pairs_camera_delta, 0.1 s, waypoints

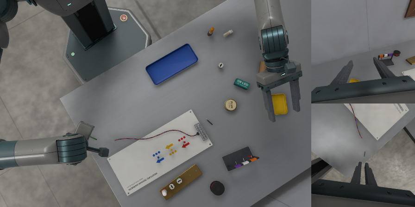R -261 125 965, -14 1 99, -40 91 -7, 13. L 435 31 894, 33 85 41, -92 38 -5, 80. Base. Camera 1892, 0 -13 -99

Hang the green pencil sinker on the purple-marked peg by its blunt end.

R: position x=-5 y=+4 z=+70 rotation rx=+1.0 ry=-9.5 rz=+0.7 | L: position x=-1 y=-1 z=+1 rotation rx=-0.3 ry=-0.1 rz=+0.1 | base forward=+0 left=+0 turn_left=+0.0
